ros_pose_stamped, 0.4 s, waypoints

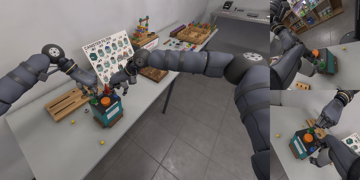R 533 30 193, 0 0 -100, 28 96 0, 17, tips 15 24 124, 15 70 125, 7 43 74, -10 40 66, -22 39 60. L 522 161 204, 1 0 -100, 29 96 0, 11, tips 16 -28 124, 16 -63 125, 7 -45 63, -10 -43 56, -22 -41 51. Base. Head -6 46. Camera 130 -8 622, 69 -7 -72, -10 -99 0
right_pose: {position: {x: 0.5331, y: 0.0302, z: 0.1925}, orientation: {x: -0.141, y: -0.990, z: -0.001, w: 0.002}}
right_gripper: {position: 0.0173}
right_thumb: {thumb_x: 0.0152, thumb_y: 0.0242, thumb_z: 0.1243}
right_index: {index_x: 0.0151, index_y: 0.0697, index_z: 0.1251}
right_middle: {middle_x: 0.0066, middle_y: 0.0434, middle_z: 0.0744}
right_ring: {ring_x: -0.0101, ring_y: 0.0399, ring_z: 0.0658}
right_little: {little_x: -0.0217, little_y: 0.0388, little_z: 0.0596}
left_pose: {position: {x: 0.5224, y: 0.1613, z: 0.2037}, orientation: {x: 0.147, y: 0.989, z: 0.000, w: 0.006}}
left_gripper: {position: 0.0108}
left_thumb: {thumb_x: 0.0161, thumb_y: -0.0281, thumb_z: 0.1239}
left_index: {index_x: 0.0155, index_y: -0.0629, index_z: 0.1253}
left_middle: {middle_x: 0.0069, middle_y: -0.0450, middle_z: 0.0629}
left_ring: {ring_x: -0.0102, ring_y: -0.0426, ring_z: 0.0557}
left_little: {little_x: -0.0217, little_y: -0.0414, little_z: 0.0511}
base: {forward: 0.0000, left: 0.0000, turn_left: 0.000}
head: {pan: -0.100, tilt: 0.799}

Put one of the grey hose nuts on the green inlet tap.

right_pose: {position: {x: 0.5334, y: 0.0302, z: 0.1922}, orientation: {x: -0.141, y: -0.990, z: -0.001, w: 0.003}}
right_gripper: {position: 0.0176}
right_thumb: {thumb_x: 0.0155, thumb_y: 0.0250, thumb_z: 0.1243}
right_index: {index_x: 0.0150, index_y: 0.0697, index_z: 0.1250}
right_middle: {middle_x: 0.0065, middle_y: 0.0434, middle_z: 0.0737}
right_little: {little_x: -0.0215, little_y: 0.0387, little_z: 0.0596}
left_pose: {position: {x: 0.5238, y: 0.1613, z: 0.2037}, orientation: {x: 0.121, y: 0.993, z: 0.000, w: -0.001}}
left_gripper: {position: 0.0134}
left_thumb: {thumb_x: 0.0161, thumb_y: -0.0258, thumb_z: 0.1239}
left_index: {index_x: 0.0152, index_y: -0.0654, index_z: 0.1255}
left_middle: {middle_x: 0.0068, middle_y: -0.0450, middle_z: 0.0629}
left_ring: {ring_x: -0.0105, ring_y: -0.0422, ring_z: 0.0560}
left_little: {little_x: -0.0213, little_y: -0.0413, little_z: 0.0512}
base: {forward: 0.0000, left: 0.0000, turn_left: 0.001}
head: {pan: -0.103, tilt: 0.798}
